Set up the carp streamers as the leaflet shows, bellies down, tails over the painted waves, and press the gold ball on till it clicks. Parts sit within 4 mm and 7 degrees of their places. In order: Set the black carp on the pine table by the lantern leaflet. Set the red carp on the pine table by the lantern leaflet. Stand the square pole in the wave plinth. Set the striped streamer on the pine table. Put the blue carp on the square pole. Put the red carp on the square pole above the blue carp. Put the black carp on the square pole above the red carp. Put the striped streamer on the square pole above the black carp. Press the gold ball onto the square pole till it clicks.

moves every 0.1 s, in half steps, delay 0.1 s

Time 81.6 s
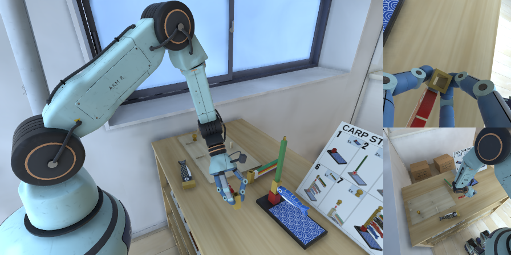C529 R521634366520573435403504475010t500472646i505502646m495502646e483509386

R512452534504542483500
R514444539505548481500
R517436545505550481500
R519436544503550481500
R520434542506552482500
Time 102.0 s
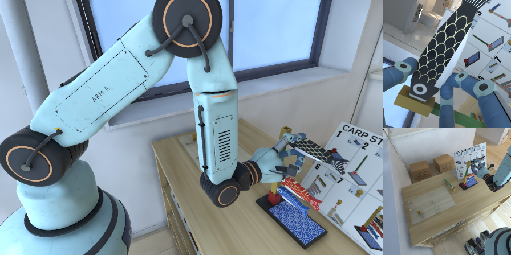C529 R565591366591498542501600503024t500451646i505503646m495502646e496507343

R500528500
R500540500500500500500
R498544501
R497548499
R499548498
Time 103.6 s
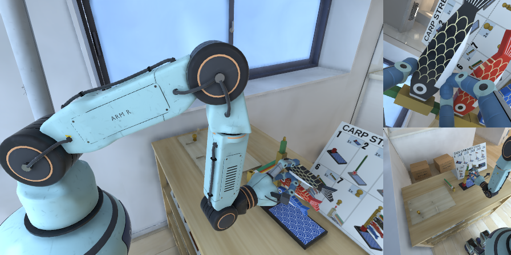C529 R564612366591498541501600503024t500451646i505503646m495502646e507527344

Rt500476497
Rt500483497
Rt500495501i501501500m499501501
Rt500502503
Rt500505503
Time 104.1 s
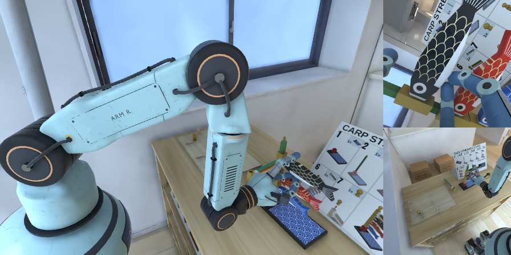C529 R564612366591498541500600503047t500425644i508505647m492505646e507527344

Rt500504501i500499500
hold
hold
R481500491i499498500
R462502481
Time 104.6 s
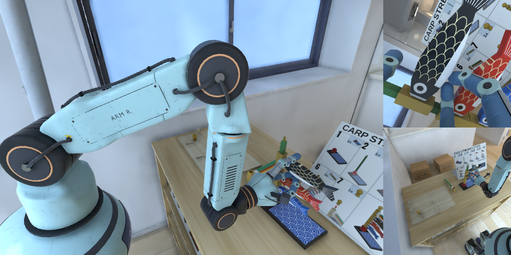C529 R564612366591498541501600503044t500430647i509505647m491505647e507527344

R457502479
R463502485
R479500491i500501500
hold
Rt500499500i501501500
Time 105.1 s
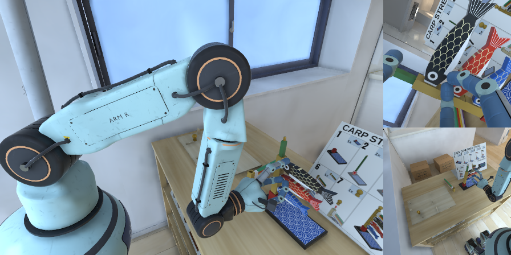C529 R555613362591498541500600503043t500430647i508504647m491505647e507528340

hold
R498502501
R490504502500492494500
R482506503495484487500
R472508505491476480500
R463506511489470474500
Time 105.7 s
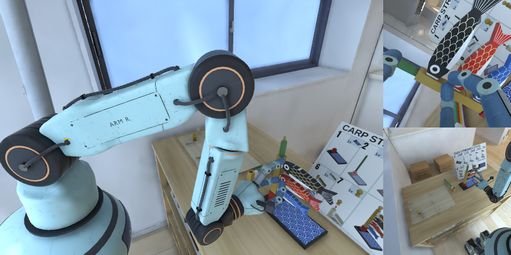C529 R552613363587494548507600501045t500429647i509505647m491505647e508531337

R458500518487466469500
R455494523485462465500
R457486527483460464500
R460482528480460463500
R467478529478460464500
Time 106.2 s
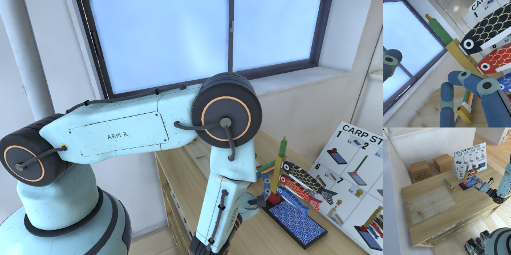C529 R542612368566480572534594495045t500429647i509505647m491505647e510538327

R471476529476460464500
R471472529476460464500
R474472531476462464500
R476472530476460463500
R479474528478460464500
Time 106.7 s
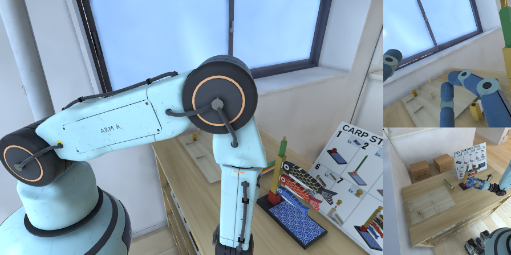C529 R531605378526483595567574495045t500429647i509505647m491505647e507531325

R481476527478462464500
R481478527478462464500
R482478525481462465500
R484480524481462465500
R486482523480462463500
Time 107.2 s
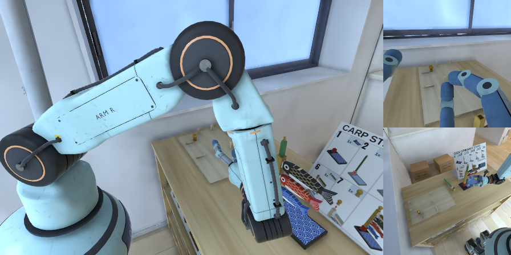C529 R525599385488500599588547511045t500429647i509505647m491505647e503520331

R488484523482460462500
R490486522484460463500
R491490521485460465500
R491492519487458464500
R494494518489460463500
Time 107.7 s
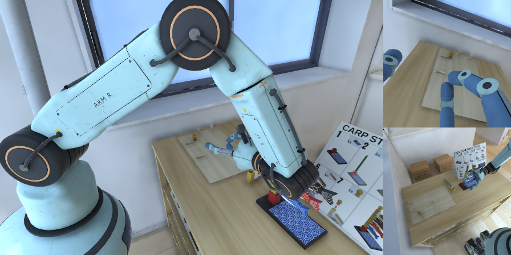C529 R521596390457524587590519539045t500429647i509505647m491505647e499511339

R496498517489458463500
R498500516489458463500
R501502517492458464500
R504504516492458464500
R508508514492458464500
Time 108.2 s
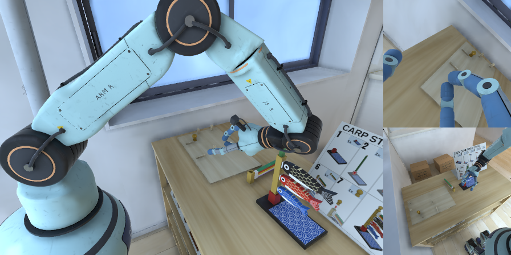C529 R520597393440549563571496571045t500429647i509505647m491505647e496507349

R510512513492458466500
R513516516494456466500
R519518518493456464500
R522522517494458466500
R525526518494456466500
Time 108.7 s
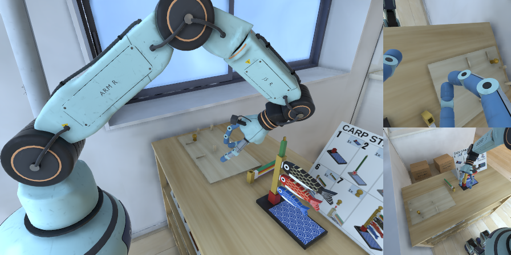C529 R523601396439570537537484591045t500429647i509505647m491505647e494506358

R530530520494456466500
R536534524496456465500
R539538527496456465500
R543542530494458466500
R549548534492458466500
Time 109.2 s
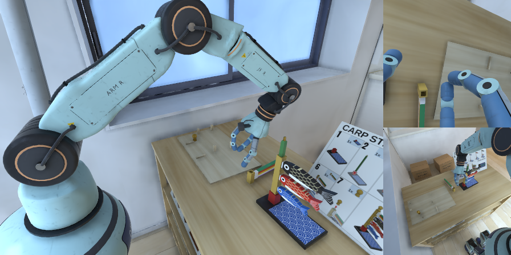C529 R534611402456590509487484598045t500429647i509505647m491505647e493509368

R550552537494458466500
R543552536493462468500
R537546532494470474500
R531540526497480482500
R521534519499488487500
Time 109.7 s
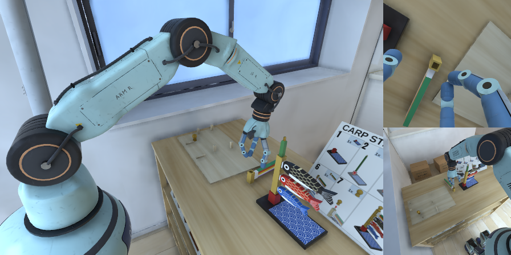C529 R546624410481598493452497588045t500429647i509505647m491505647e493517379

R511522511
hold
R500500500499500498500
R499500498
hold
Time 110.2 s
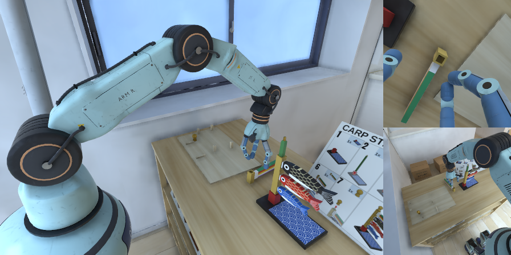C529 R549628412486599492449500586045t500429647i509505647m491505647e494521381

Rt500512500i503502500m497502500
Rt500529502
Rt500528501
Rt500521499
Rt500509498
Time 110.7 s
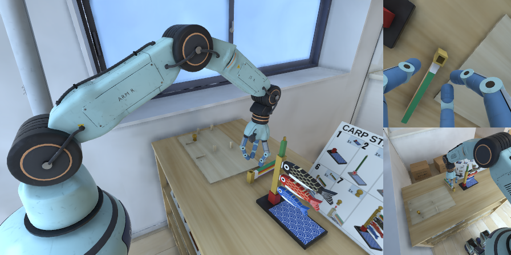C529 R549628412486599491449500586031t500457648i511507647m489507647e494521381

hold
hold
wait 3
R495518498
R491536495499500503500
R491550495
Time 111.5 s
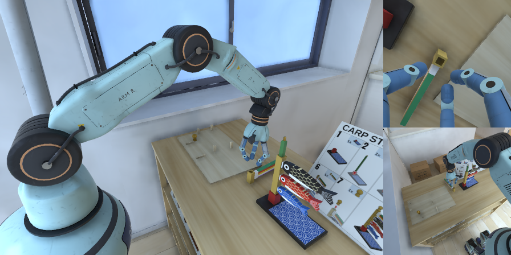C529 R548629412486599491449500586027t500462646i512507647m488507647e494521381

R494554496
R494554496
R497548497
R497540497
R497528499
